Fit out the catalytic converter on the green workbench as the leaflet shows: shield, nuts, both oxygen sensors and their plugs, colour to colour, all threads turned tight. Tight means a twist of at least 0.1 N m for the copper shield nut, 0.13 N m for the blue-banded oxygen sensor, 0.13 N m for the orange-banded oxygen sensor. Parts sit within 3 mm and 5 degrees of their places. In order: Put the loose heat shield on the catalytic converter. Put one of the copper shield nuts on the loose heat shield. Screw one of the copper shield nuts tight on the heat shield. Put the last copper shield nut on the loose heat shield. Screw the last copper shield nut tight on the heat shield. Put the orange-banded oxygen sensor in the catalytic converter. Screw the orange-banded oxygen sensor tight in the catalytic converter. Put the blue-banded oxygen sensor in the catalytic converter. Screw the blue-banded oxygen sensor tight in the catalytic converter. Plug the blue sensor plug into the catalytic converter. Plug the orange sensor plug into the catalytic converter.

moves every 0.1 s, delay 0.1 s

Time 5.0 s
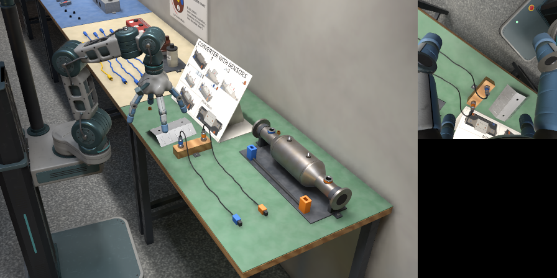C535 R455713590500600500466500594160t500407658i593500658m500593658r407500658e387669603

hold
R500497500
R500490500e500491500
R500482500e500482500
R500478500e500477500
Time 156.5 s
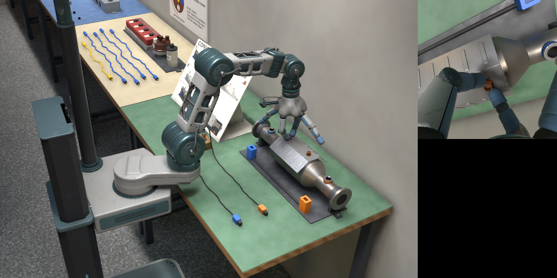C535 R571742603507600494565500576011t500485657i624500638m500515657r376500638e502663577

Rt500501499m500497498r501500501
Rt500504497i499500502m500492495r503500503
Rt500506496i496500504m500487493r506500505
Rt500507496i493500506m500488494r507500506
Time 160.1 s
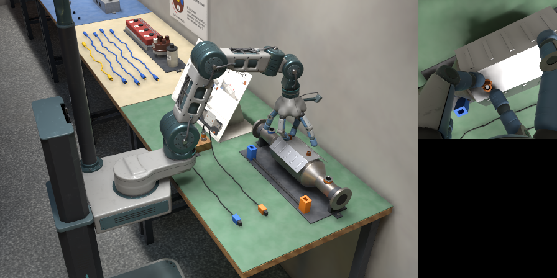C535 R570743603507600494436500423018t500481656i599500655m500518656r401500655e498663587

R501500499502452506500m500503501
R501500499502447506500m500501500
R501500500501446504500m500499500e511502486
R500500500501446503500t500501500
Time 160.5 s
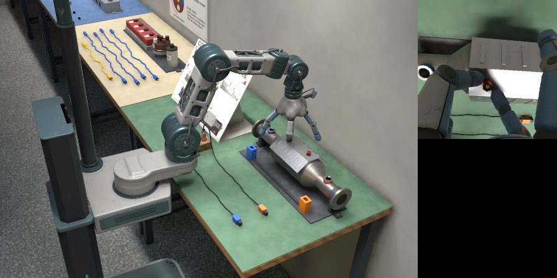C535 R571742603501600499498499400023t500479657i599500655m500521657r401500655e502663582

R500500499500447502500
R500500500500447501500i503500498r497500499
R500500501499446501500i512500493r489500494
R500500500498446502500r489500494
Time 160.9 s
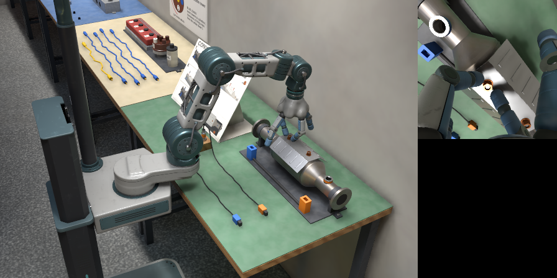C535 R570743603500600499569500428020t500480657i600500654m500520657r399500654e504664579

R501501500496447502500i514500491m500501500r487500492
R500501501495447502500t500499500i513500491r488500492
R499500501494446501500r489500492
R499501501494446499500m500501501
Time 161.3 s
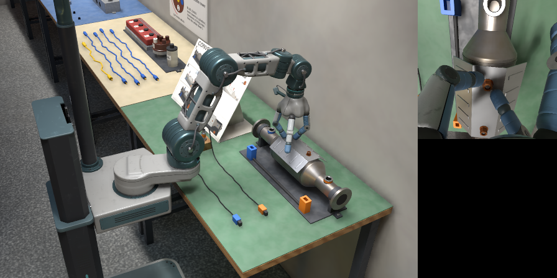C535 R571742603500600493600500498021t500480657i616500644m500520657r385500645e505665580

R499501501496446499500i503500498m500501501
R499501500499446500500t500499501
R499501499501458501500t500503501i504500496m500496501r496500496
R499501499501479501500
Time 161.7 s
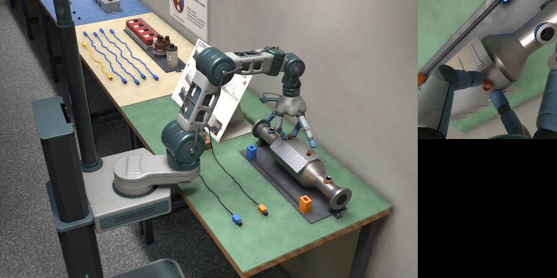C535 R571742603507599492573500568021t500479657i621500641m500520657r379500641e502664577

Rt500504500m500496500
Rt500505500m500495500
Rt500505500m500495500
Rt500505500m500495500
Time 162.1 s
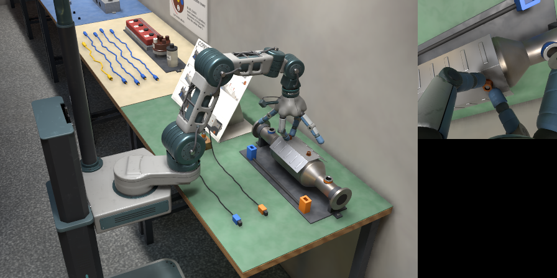C535 R570742603507600494565500576011t500485658i624500638m500515658r376500638e502663577

Rt500501499m500497498
Rt500504497i499500501m500493496r502500502
Rt500507495i495500505m500488493r504500504
Rt500508496i493500506m500488493r507500506
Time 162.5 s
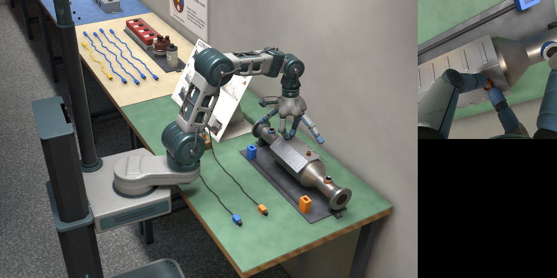C535 R570742603507600494565500576009t500486657i624500639m500514657r377500638e502664577

R500501500499511500500i493500506m500488494r507500505
R500501500498530499500i493500506r507500505
R501501500499543499500i493500505r507500505
R501501500500548500500i493500505r507500505
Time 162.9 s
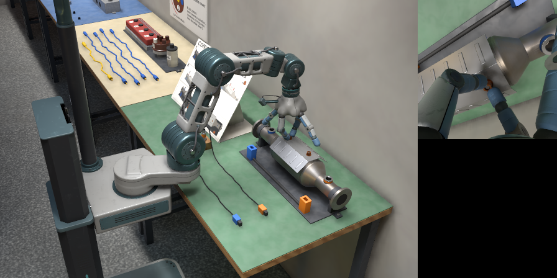C535 R570742603506599491583500556008t500486657i616500646m500514657r384500645e503664580

R501501499502549501500i494500504r507500505
R500501499504549500500i493500504r507500505
R500501499505538500500i494500504r507500504
R500501499503520500500i494500504r507500504
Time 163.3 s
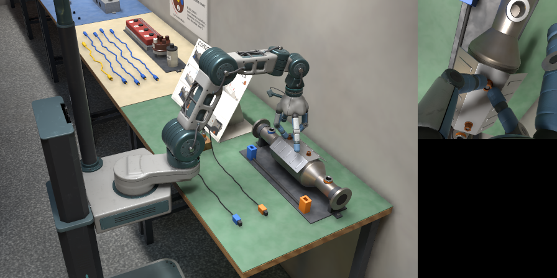C535 R571742603500600493600500491008t500487657i608500651m500514657r392500650e505665581

Ri495500503r508500504
Ri498500501
Rr505500503
Rt500510495m500484491r501500501
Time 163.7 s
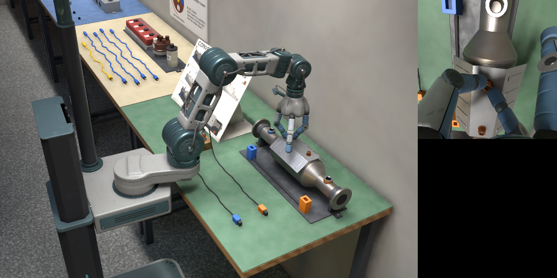C535 R571742603499600495598500481008t500487657i603500654m500514657r401500655e505665580

R500501499503500500500t500519488i502500499m500470480r497500499
R500501498505501499500t500529479i501500499m500458464
R500501499504501499500t500529479i499500500m500458463r499500500
R500500499502502500500m500458463r502500501
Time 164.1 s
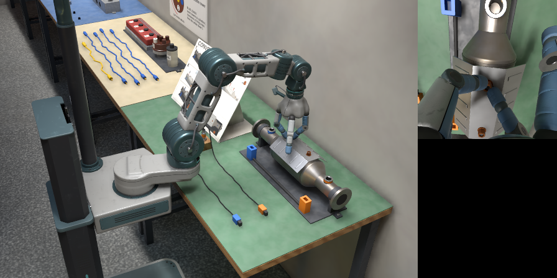C535 R571743603500600499598500481006t500488656i604500653m500513657r398500654e504664578

R500501499501508500500i496500502
R500502499501517500500i495500502r501500500e501500497
R500502499500529500500t500527481r501500500
R500502499500538501500r502500501
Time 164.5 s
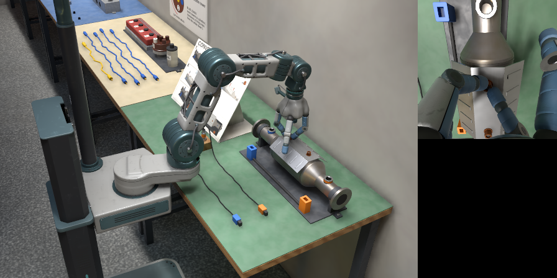C535 R571743603500600500591500459006t500488656i599500655m500513657r401500655e504664577

R500501500500543500500
R500501499500544500500
R500501499500544500500
R500502499500544500500
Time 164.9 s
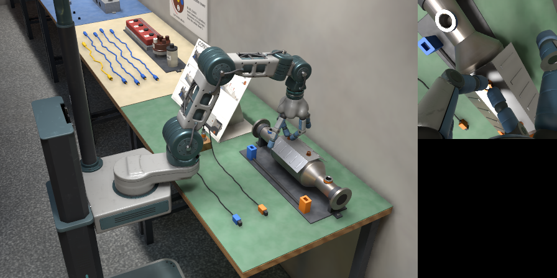C535 R571742603500600500551500414006t500488656i598500655m500513657r403500656e504664580

R500502499500544500500
R500502499500542500500
R499505500499527501500t500522484m500466470
R499506500499511501500t500522484r500500499
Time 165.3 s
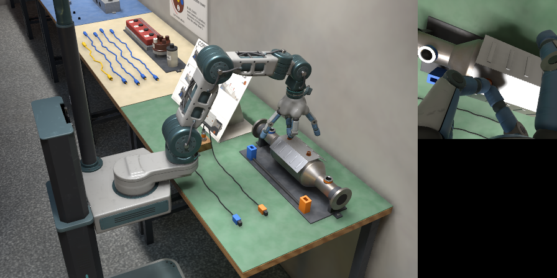C535 R571741602501600500501500400000t500492653i598500655m500507654r403500656e503664582

Rt500514490i507500497m500475480r493500496
Rt500498499i517500490m500496496r482500489
Rt500487504i521500487m500513503r475500484
Rt500485505i518500488m500517505r482500488
